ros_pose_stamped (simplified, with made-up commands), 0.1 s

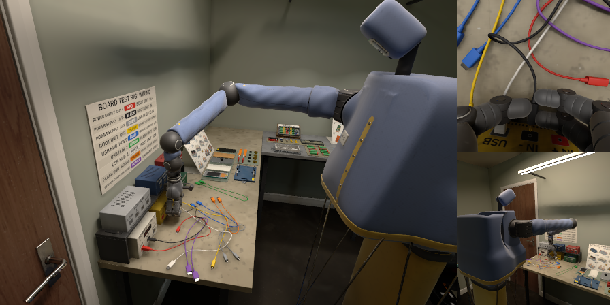R 798 -154 32, -2 -6 -100, 4 100 -6, 3, tips 0 -14 158, 15 10 159, -15 12 160. Base. Camera 532 771 739, 4 -92 -38, -100 -6 5
pose: {position: {x: 0.7976, y: -0.1544, z: 0.0325}, orientation: {x: -0.019, y: -0.999, z: 0.029, w: 0.008}}
gripper: {position: 0.0028}
thumb: {thumb_x: 0.0000, thumb_y: -0.0141, thumb_z: 0.1580}
index: {index_x: 0.0152, index_y: 0.0099, index_z: 0.1589}
middle: {middle_x: -0.0152, middle_y: 0.0124, middle_z: 0.1600}
base: {forward: 0.0000, left: 0.0000, turn_left: 0.000}

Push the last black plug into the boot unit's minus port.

pose: {position: {x: 0.8050, y: -0.1553, z: 0.0289}, orientation: {x: -0.023, y: -0.999, z: 0.029, w: 0.009}}
gripper: {position: 0.0000}
thumb: {thumb_x: 0.0000, thumb_y: 0.0012, thumb_z: 0.1479}
index: {index_x: 0.0152, index_y: -0.0021, index_z: 0.1524}
middle: {middle_x: -0.0152, middle_y: -0.0011, middle_z: 0.1517}
